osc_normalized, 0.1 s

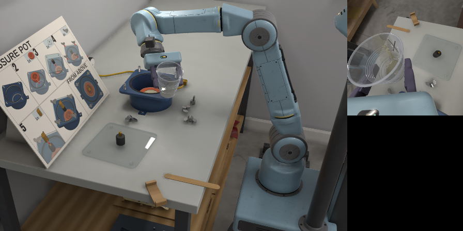R 452 200 169, -40 67 -62, 86 51 0, 60. Camera 132 1173 732, 22 -81 -55, -96 -29 3

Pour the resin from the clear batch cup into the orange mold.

[-0.057, 0.120, -0.032, 0.049, 0.046, 0.069, -0.58]
